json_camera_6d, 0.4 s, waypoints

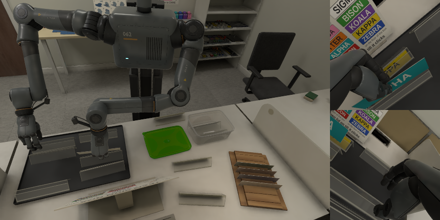R -586 150 822, -3 79 62, 31 59 -74, 43, tips 17 17 123, 26 76 124, 6 76 124, -13 40 66. L -303 188 817, -21 39 90, -16 -92 36, 0, tips 17 -38 124, 24 -51 125, 6 -53 123, -13 -52 121. Base. Camera 814, 7 -73 -68
{"right": {"position": [-0.586, 0.150, 0.822], "rotation": [0.949, -0.173, 0.264, 0.314, 0.591, -0.743], "gripper": 0.043, "thumb": [0.017, 0.017, 0.123], "index": [0.026, 0.076, 0.124], "middle": [0.006, 0.076, 0.124], "ring": [-0.013, 0.040, 0.066]}, "left": {"position": [-0.303, 0.188, 0.817], "rotation": [-0.965, 0.067, -0.253, -0.158, -0.920, 0.359], "gripper": 0.000, "thumb": [0.017, -0.038, 0.124], "index": [0.024, -0.051, 0.125], "middle": [0.006, -0.053, 0.123], "ring": [-0.013, -0.052, 0.121]}, "base": [0.000, 0.000, 0.000]}

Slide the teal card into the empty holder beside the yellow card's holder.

{"right": {"position": [-0.586, 0.150, 0.822], "rotation": [0.948, -0.176, 0.266, 0.318, 0.589, -0.743], "gripper": 0.043, "thumb": [0.017, 0.016, 0.123], "index": [0.026, 0.076, 0.124], "middle": [0.006, 0.076, 0.124], "ring": [-0.013, 0.040, 0.067]}, "left": {"position": [-0.306, 0.198, 0.832], "rotation": [-0.955, 0.099, -0.278, -0.199, -0.912, 0.359], "gripper": 0.000, "thumb": [0.018, -0.051, 0.119], "index": [0.024, -0.048, 0.123], "middle": [0.006, -0.052, 0.123], "ring": [-0.013, -0.051, 0.121]}, "base": [0.000, 0.000, 0.000]}
